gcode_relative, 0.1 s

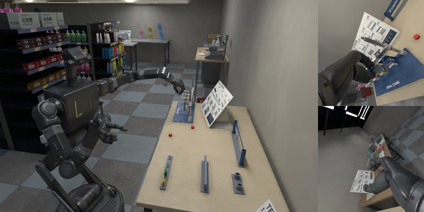R 524 -242 349, 100 -3 5, -3 -100 -3, 54, tips 15 12 124, 24 81 125, 7 81 125, -10 40 66, -21 40 60. L 449 670 233, -2 44 -90, -95 -29 -12, 6, tips 15 -35 124, 24 -56 125, 6 -57 125, -10 -43 56, -22 -42 50. Base. Camera 1026 -887 827, -40 82 -40, 90 44 1

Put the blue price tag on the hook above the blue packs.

T1 G91 G1 X0.0 Y0.0 Z0.0 A0.0 B0.0 C0.0 S54.1
T2 G91 G1 X0.4 Y-0.1 Z-0.3 A0.0 B0.0 C0.0 S0.0
